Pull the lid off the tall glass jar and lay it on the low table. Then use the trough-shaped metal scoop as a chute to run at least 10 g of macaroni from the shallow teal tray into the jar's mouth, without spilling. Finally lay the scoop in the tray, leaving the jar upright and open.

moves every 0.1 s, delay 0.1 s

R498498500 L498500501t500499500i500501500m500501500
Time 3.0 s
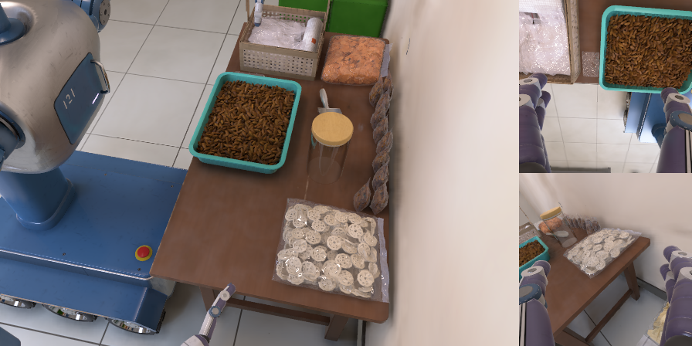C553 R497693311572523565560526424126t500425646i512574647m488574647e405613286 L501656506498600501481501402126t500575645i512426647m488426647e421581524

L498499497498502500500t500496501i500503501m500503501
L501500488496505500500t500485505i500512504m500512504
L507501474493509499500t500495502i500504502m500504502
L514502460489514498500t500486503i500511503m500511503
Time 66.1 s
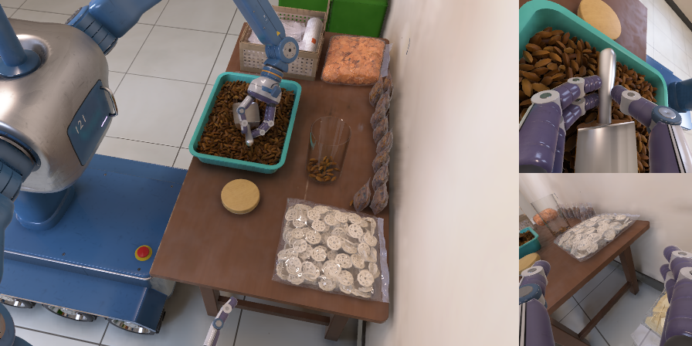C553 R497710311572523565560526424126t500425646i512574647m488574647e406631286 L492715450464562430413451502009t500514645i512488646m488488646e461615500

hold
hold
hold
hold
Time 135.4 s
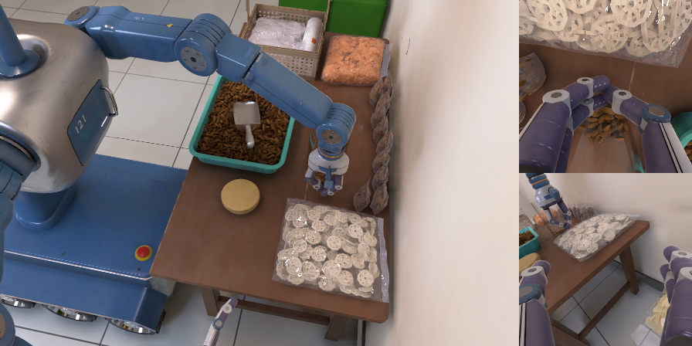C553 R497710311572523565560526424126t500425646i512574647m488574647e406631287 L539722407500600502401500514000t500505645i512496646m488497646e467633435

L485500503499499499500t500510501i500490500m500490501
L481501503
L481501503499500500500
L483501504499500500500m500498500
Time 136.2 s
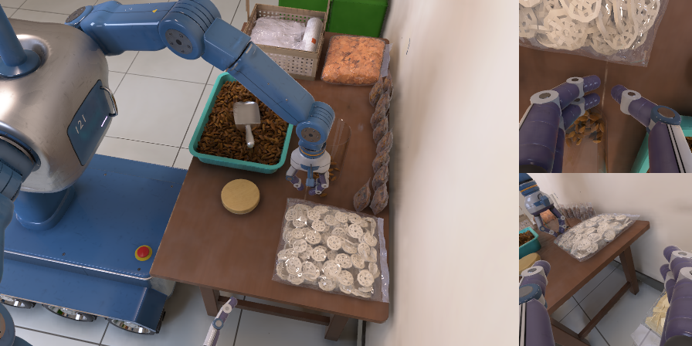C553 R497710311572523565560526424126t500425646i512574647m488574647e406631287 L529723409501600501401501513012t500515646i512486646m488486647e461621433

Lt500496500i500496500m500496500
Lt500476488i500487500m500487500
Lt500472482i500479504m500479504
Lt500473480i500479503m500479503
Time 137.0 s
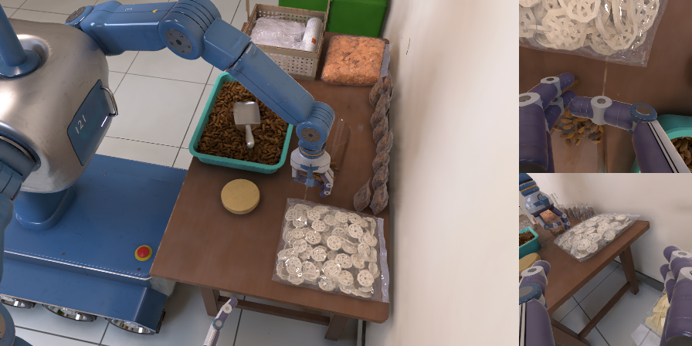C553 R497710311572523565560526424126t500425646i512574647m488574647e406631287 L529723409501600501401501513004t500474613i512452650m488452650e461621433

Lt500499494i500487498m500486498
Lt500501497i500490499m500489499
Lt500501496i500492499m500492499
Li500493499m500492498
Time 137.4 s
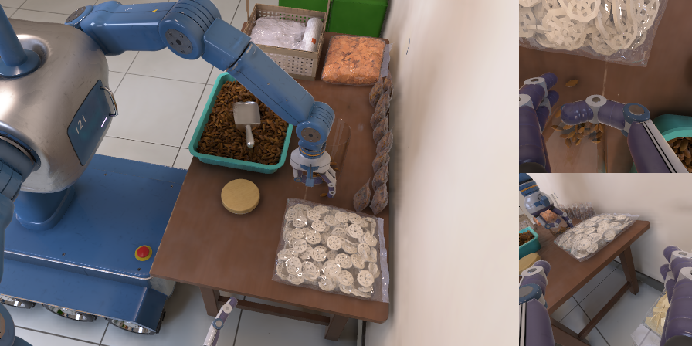C553 R497710311572523565560526424126t500425646i512574647m488574647e406631287 L529723409501600501401501513021t500473606i512435648m488434648e461621433

L497499500499499500500t500500496i500493499m500493499
L495500499499497500500t500500497i500494499
L494501498499495499500i500496499
L491502497500492498500
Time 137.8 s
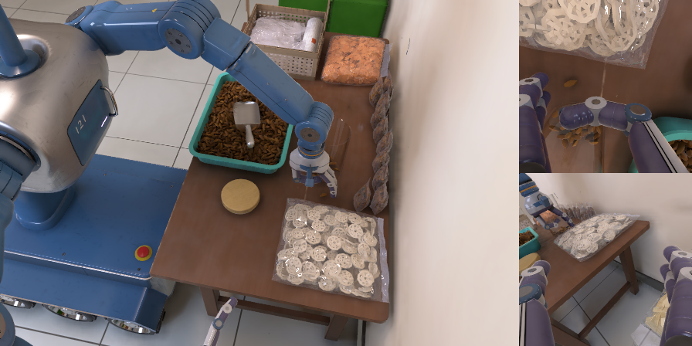C553 R497710311572523565560526424126t500425646i512574647m488574647e406631287 L528724408501600500401501510029t500473601i512427647m488426647e461621433

L488504495500488498500t500500501
L487504494500486498500
L488504494500487498500t500500502
L491502496500492499500
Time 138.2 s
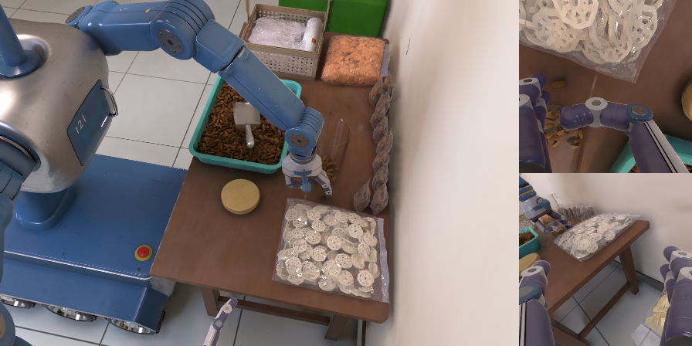C553 R497710311572523565560526424126t500425646i512574647m488574647e406631286 L524726406504600500400504492030t500473602i512426646m488426647e458619430

L495500498499497500500
L498499500499499500500
hold
hold
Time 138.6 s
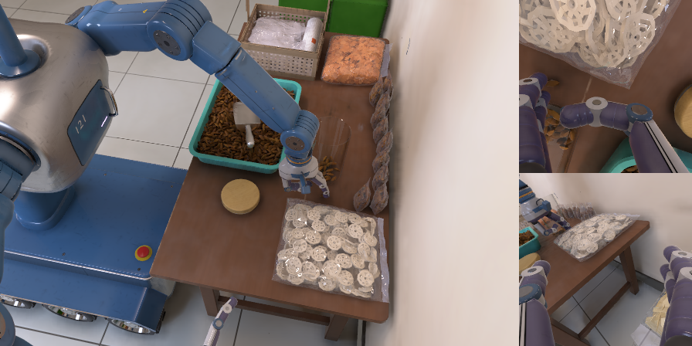C553 R497710311572523565560526424126t500425646i512574647m488574647e406631286 L523726405504600500401504486030t500473603i512426646m488426647e457618428

L497501500500500500500t500499501
L497502501
L497502501501499501500
L497502501
L497501500500500500500
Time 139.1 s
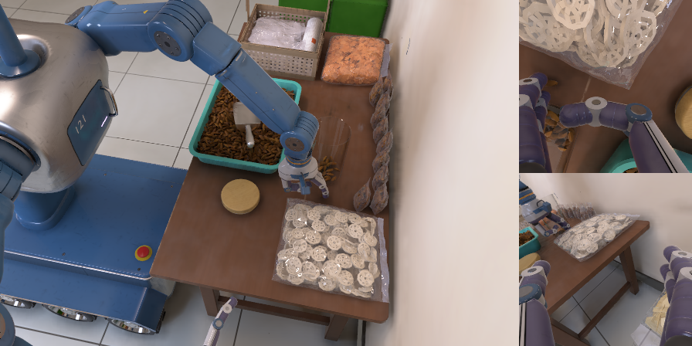C553 R497710311572523565560526424126t500425646i512574647m488574647e406631287 L523727406504600501401504486029t500472604i512426646m488426647e457619428

L497500500
hold
hold
L499500500499500500500
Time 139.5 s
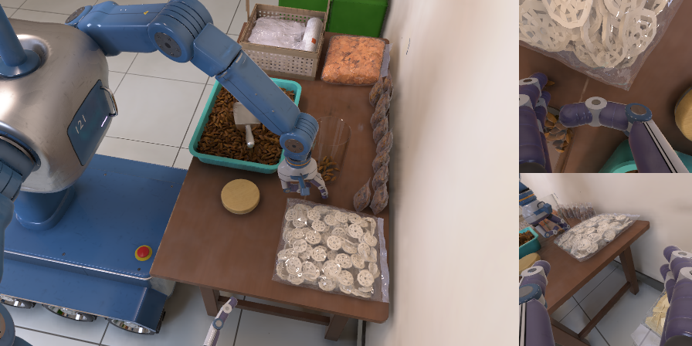C553 R497710311572523565560526424126t500425646i512574647m488574647e406631287 L523728406504600501401504486029t500472604i512426646m488426647e457619428

L499501500
L498502500
L498503500
L498503500
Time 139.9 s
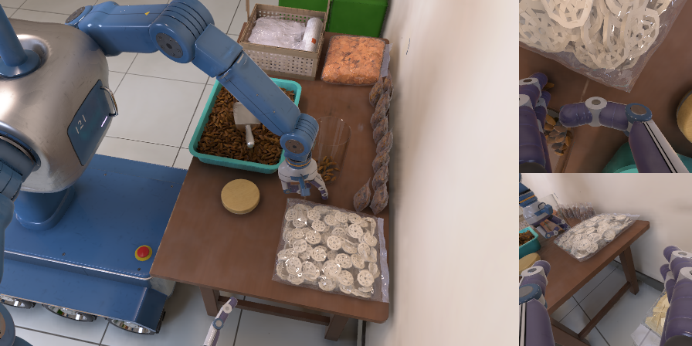C553 R497710311572523565560526424126t500425646i512574647m488574647e406631287 L523729406504600500401504485029t500472604i512426646m488426647e458620428

L498503500
L498502500
L498501500
Lm500501499
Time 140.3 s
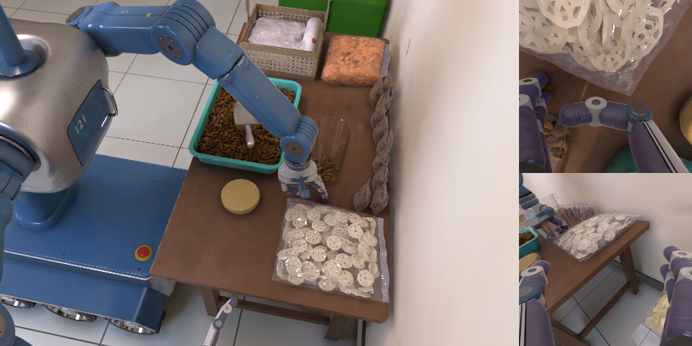C553 R497710311572523565560526424126t500425646i512574647m488574647e406631287 L523731406504600500401504485029t500472604i512426646m488426647e459621428

L498500500m500500498
Lm500499498
Li500499501m500499499
Lm500500501
hold
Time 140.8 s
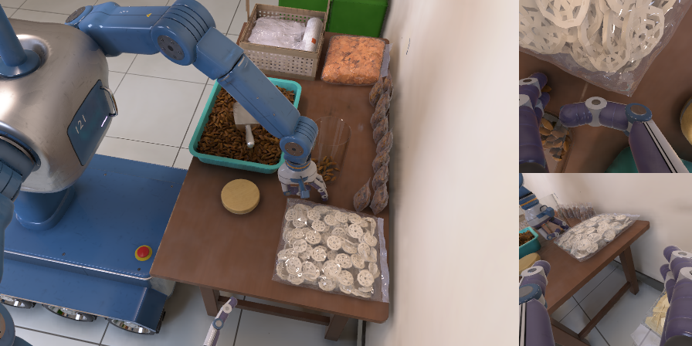C553 R497710311572523565560526424126t500425646i512574647m488574647e406631286 L523731406504600500401504485029t500472604i512426646m488425645e459621428

Li500502501
Li500502500
Li500498498
Li500495496m500501501
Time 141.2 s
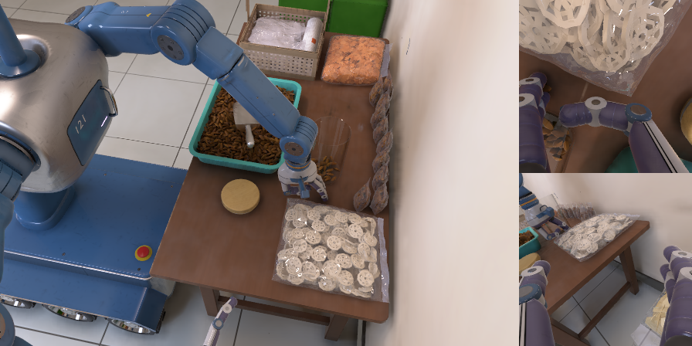C553 R497710311572523565560526424126t500425646i512574647m488574647e406631286 L523731406504600500401504485029t500472604i512425647m488425646e459621428

Lt500500501m500502501
Li500499499
Li500503502m500503502
Lm500504501
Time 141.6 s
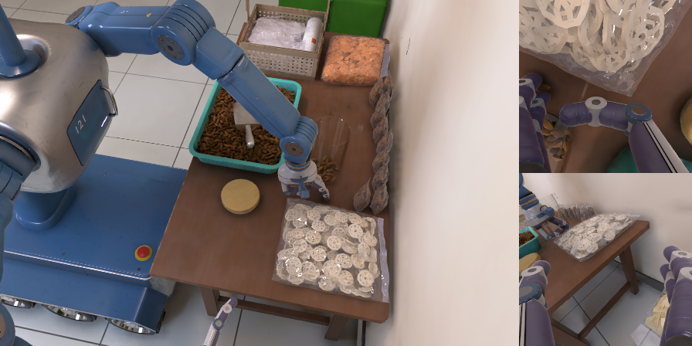C553 R497710311572523565560526424126t500425646i512574647m488574647e406631286 L523731406504600500401504485031t500472605i512422644m488426647e459621428

Li500504502
hold
Lm500503500
Lm500502500
Li500501501m500501500
Lm500498500
Li500502502m500499501
Li500503502m500502502
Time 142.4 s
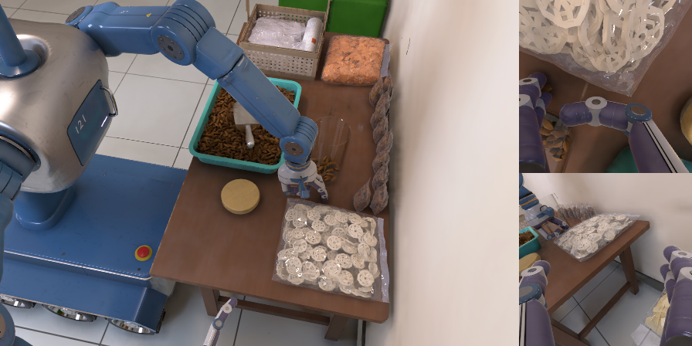C553 R497710311572523565560526424126t500425646i512574647m488574647e406631286 L523731406504600500401504485029t500472605i512425646m488427646e459621428

Lm500502502
Li500504500m500501501
Li500500498
Li500497497m500500499
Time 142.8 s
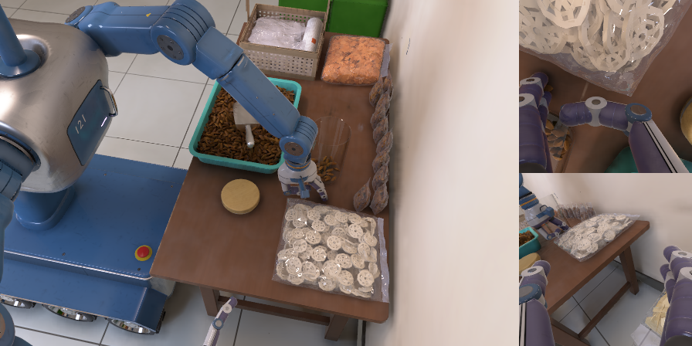C553 R497710311572523565560526424126t500425646i512574647m488574647e406631286 L523731406504600500401504485028t500472605i512427647m488427648e458621428

hold
Li500499500m500499498
Lt500501498
Li500502502
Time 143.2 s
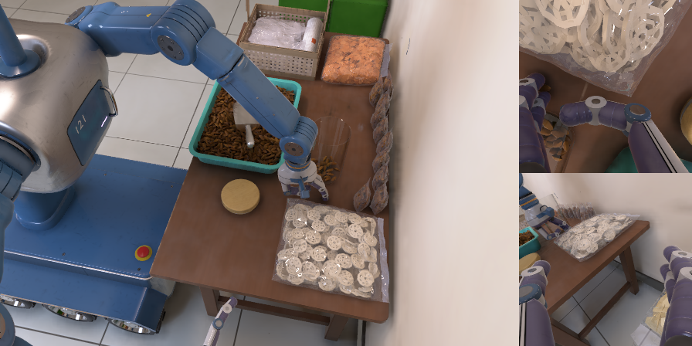C553 R497710311572523565560526424126t500425646i512574647m488574647e406631286 L523731406504600500401504485029t500472605i512425645m488426646e459621428

Lt500500499
Lm500500501
Lt500500501i500503502m500502502
L498500500i500504502m500501502
L498501500
Li500504501m500502501
L497500500i500504500
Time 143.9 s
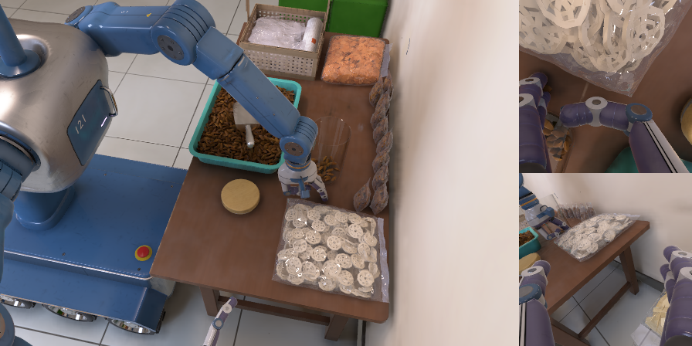C553 R497710311572523565560526424126t500425646i512574647m488574647e406631286 L523731406504600500401504485029t500472604i512426647m488426647e459621428

L497498500i500501499m500502500
L498496500i500501499m500500499
L498494500i500498499m500498498
L498493501t500500501i500498500m500498499
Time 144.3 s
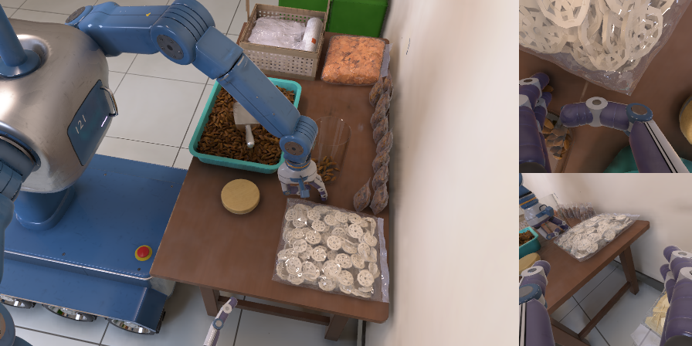C553 R497710311572523565560526424126t500425646i512574647m488574647e406631286 L523730406504600500401504485028t500472604i512428646m488427647e458621428

L498492501m500499500
L498493500
hold
L498499500t500500499
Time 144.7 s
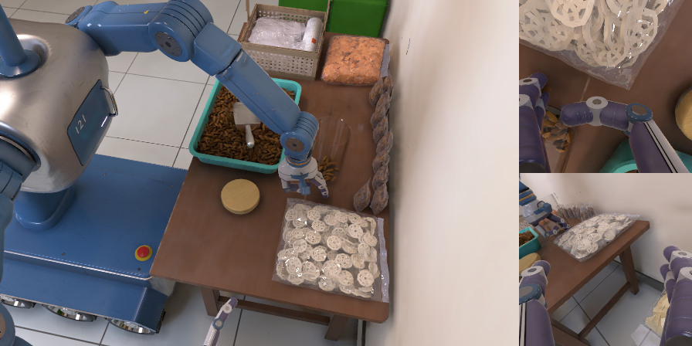C553 R497710311572523565560526424126t500425646i512574647m488574647e406631287 L523728406504600500401504485030t500473605i512426646m488425646e458619429

Lm500501500
hold
hold
Lt500500501
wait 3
Lt500500499
L497497501500502500500
L495493504500505501500
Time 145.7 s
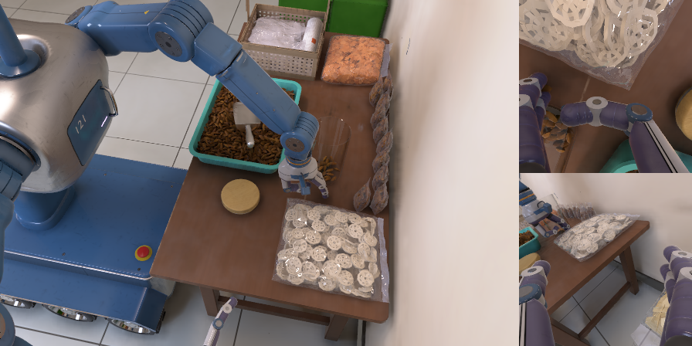C553 R497710311572523565560526424126t500425646i512574647m488574647e406631287 L523728406504600500401504486029t500473605i512426646m488426646e458619429

L492489507500509501500
L490484511500514501500
L488482513500517502500
L488482514500518502500
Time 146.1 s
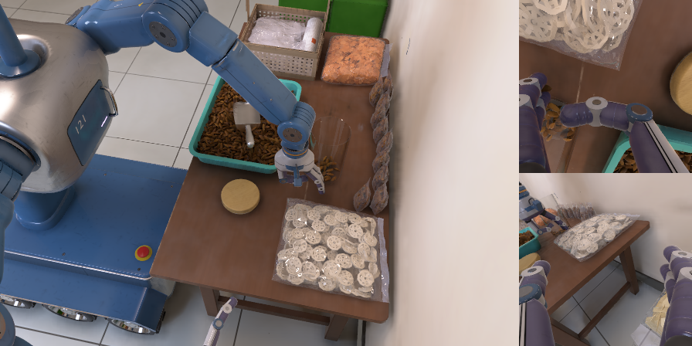C553 R497710311572523565560526424126t500425646i512574647m488574647e406631287 L520723410502600500400502502029t500473604i512426646m488426646e456614430

L488483516500518502500
L487485519500518501500
L486488521500518501500
L485489523500518500500
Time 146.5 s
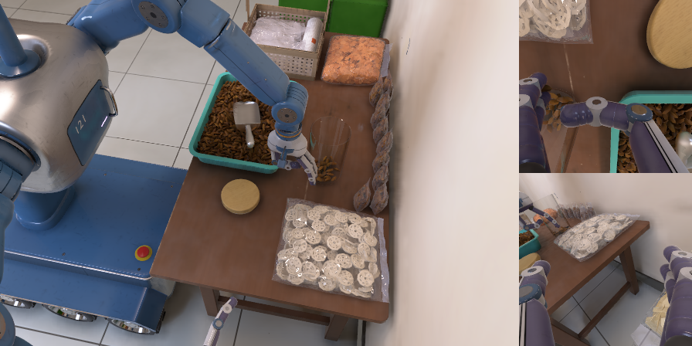C553 R497710311572523565560526424126t500425646i512574647m488574647e406631287 L515716417501600499404501529029t500473604i512426646m488426646e452606433

L485489523500518500500
L486489522501518500500
L488490523501518500500
L490491525501518501500
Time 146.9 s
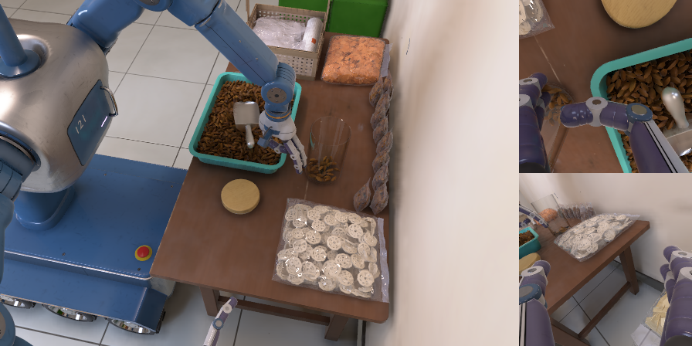C553 R497710311572523565560526424126t500425646i512574647m488574647e406631287 L509712427501600499416501555029t500473604i512426646m488426646e448598438

L491494529500518501500
L493497534500518500500
L495499537501518500500
L496500538501518500500
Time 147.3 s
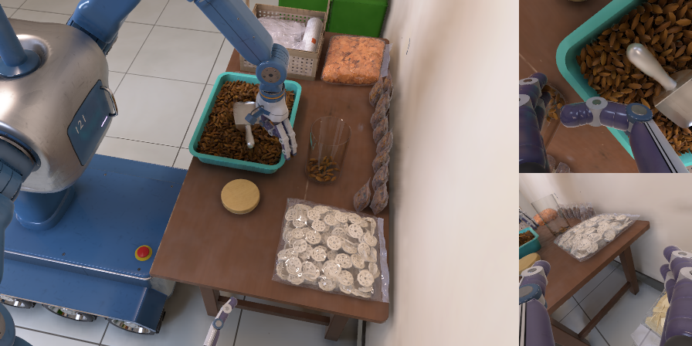C553 R497710311572523565560526424126t500425646i512574647m488574647e406631287 L506710441500600499435501576029t500473604i512426646m488426646e447592450

L496500538501517500500
L497500539501517499500
L498502536501517499500
L498505534502516500500
